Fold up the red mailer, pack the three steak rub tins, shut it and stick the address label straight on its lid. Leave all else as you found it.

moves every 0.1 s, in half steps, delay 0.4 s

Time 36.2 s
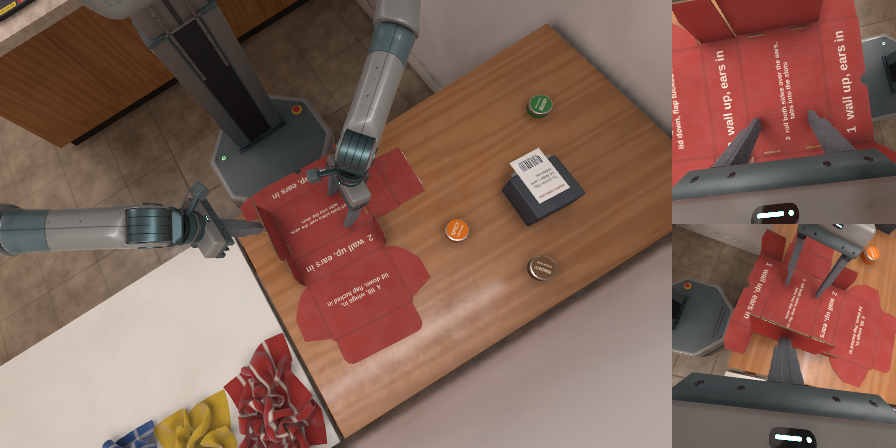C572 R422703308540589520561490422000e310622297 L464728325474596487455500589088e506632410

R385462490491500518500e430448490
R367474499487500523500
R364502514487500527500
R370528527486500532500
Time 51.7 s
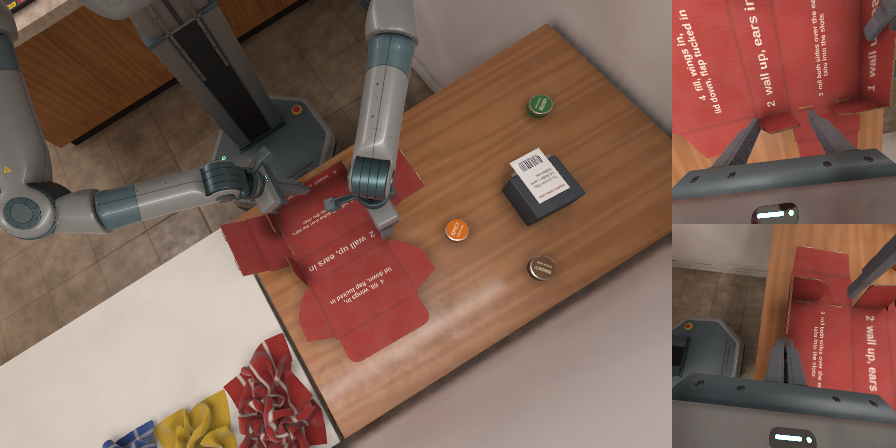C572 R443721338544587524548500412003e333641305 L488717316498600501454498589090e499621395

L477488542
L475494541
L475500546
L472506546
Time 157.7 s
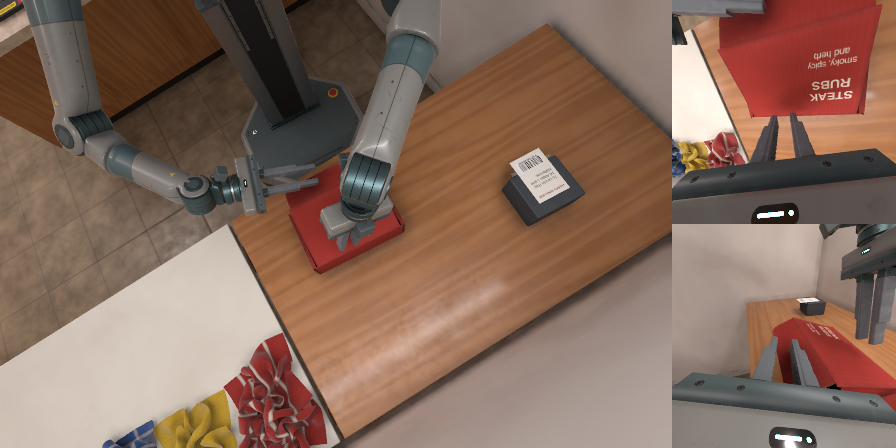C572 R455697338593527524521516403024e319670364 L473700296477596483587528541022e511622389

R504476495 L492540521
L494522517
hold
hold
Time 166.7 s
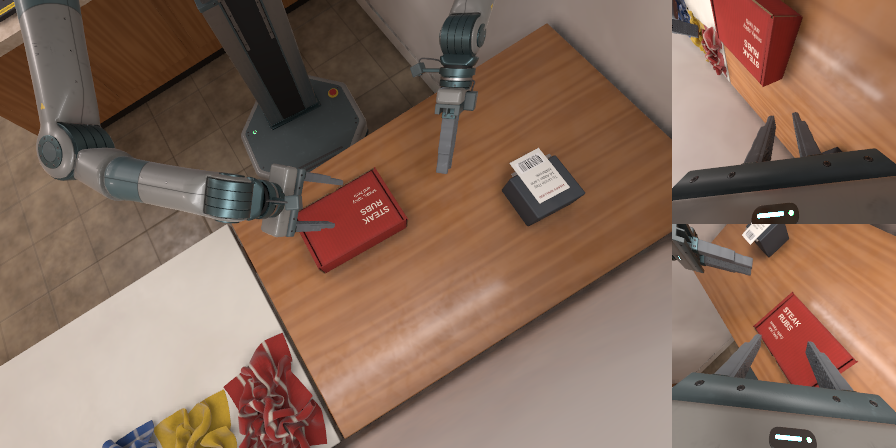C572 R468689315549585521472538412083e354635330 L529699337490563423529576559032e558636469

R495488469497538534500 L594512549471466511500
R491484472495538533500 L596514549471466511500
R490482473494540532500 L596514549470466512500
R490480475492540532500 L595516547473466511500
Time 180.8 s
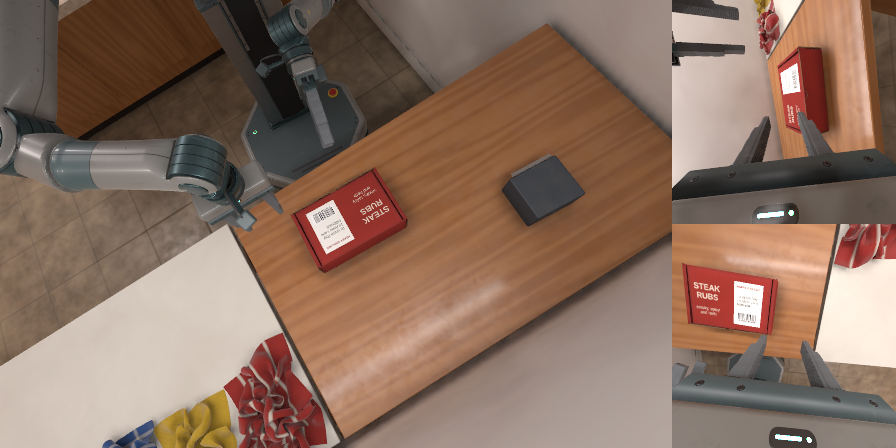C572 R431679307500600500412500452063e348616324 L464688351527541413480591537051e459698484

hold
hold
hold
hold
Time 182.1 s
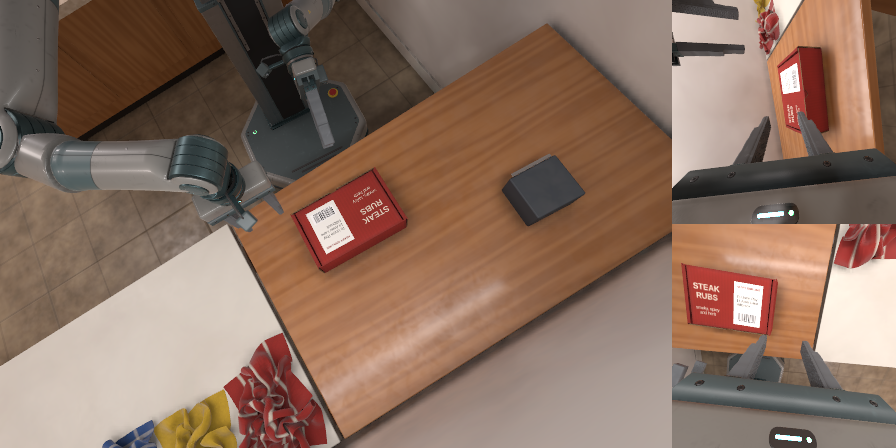C572 R431679306500600500412500452063e348616324 L464688351527541413480591537051e459698484

done
